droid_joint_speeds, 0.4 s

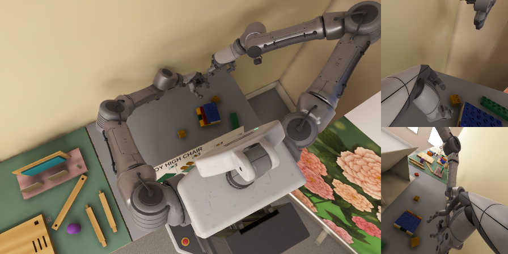R joints 93 83 -110 131 109 -25 -29, 493 -240 255, -3 2 -100, 25 97 2, 35, tips 14 15 125, 16 86 127, 7 47 80, -11 43 71. L joints 68 16 -106 63 -9 27 129, 519 -191 82, -59 -37 -72, -53 85 0, 28, tips 14 -20 134, 16 -82 135, 7 -47 80, -11 -43 71. Torso joints 815. Base. Camera 16 186 1335, 28 -18 -94, -45 -89 4

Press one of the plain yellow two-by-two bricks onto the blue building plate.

[0.01, -0.01, 0.00, 0.00, -0.01, 0.00, 0.02, 0.66, 0.000, 0.000, 0.000, 0.000, 0.000, 0.000, 0.000, 0.000, 0.000, 0.000, 0.000, 0.000, -0.04, -0.31, -0.07, -0.43, 0.07, 0.23, -0.11, 0.73, 0.000, 0.000, 0.000, 0.000, 0.000, 0.000, 0.000, 0.000, 0.000, 0.000, 0.000, 0.000, 0.000, 0.000, 0.000, 0.000]
